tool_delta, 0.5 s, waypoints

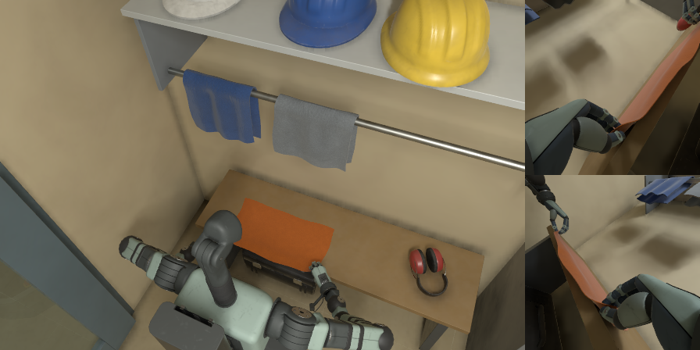R 79 1682 758, -24 74 63, -25 -67 70, 0, tips 13 34 103, 18 45 105, 3 46 104, -10 44 102. L -281 1683 929, 51 74 44, -57 67 -47, 0, tips 14 -35 103, 18 -46 105, 3 -47 105, -11 -44 102. Camera 2149, -6 80 60, 100 8 0

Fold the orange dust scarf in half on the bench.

R499500499t506537475i498477487m501488494r500497500 L500499500500500500500t506463474i498523487m501512494r500502500
